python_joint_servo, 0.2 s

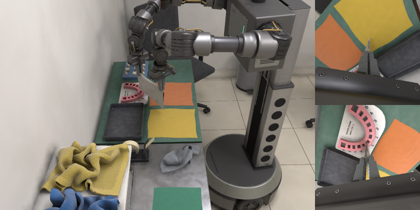R joints 98 11 -115 71 -70 15 32, 611 -144 172, 0 0 -100, -86 -50 0, 9. L joints 98 2 -110 88 -71 9 -64, 513 24 172, -1 0 -100, 87 50 -1, 2. Torso joints 762. Base. Camera 675 1297 1096, -8 -77 -63, -99 14 -5
right.servo_j([1.707, 0.185, -2.010, 1.246, -1.216, 0.255, 0.550])
right.gripper.move(0.009)
left.servo_j([1.706, 0.027, -1.914, 1.535, -1.234, 0.153, -1.110])
left.gripper.move(0.002)
torso.move(0.762)
base.move(0.000, 0.000, 0.000)

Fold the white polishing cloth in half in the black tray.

right.servo_j([1.707, 0.183, -2.010, 1.245, -1.216, 0.256, 0.550])
right.gripper.move(0.000)
left.servo_j([1.706, 0.028, -1.913, 1.535, -1.235, 0.153, -1.109])
left.gripper.move(0.000)
base.move(0.000, 0.000, -0.001)
